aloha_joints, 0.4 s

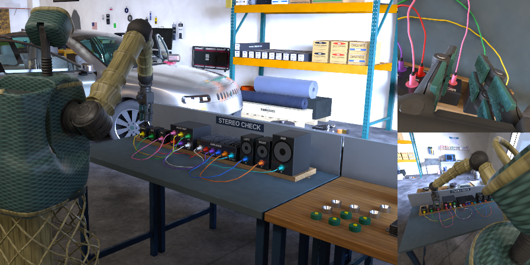R joints 135 -5 29 84 -20 -55 48, 796 80 194, -1 0 -100, 19 98 0, 30. Torso joints 667. Camera -1291 -1556 711, 83 51 -22, 53 -85 1
[2.350, -0.095, 0.503, 1.465, -0.353, -0.964, 0.829, 0.27, 0.667]

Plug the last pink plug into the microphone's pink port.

done
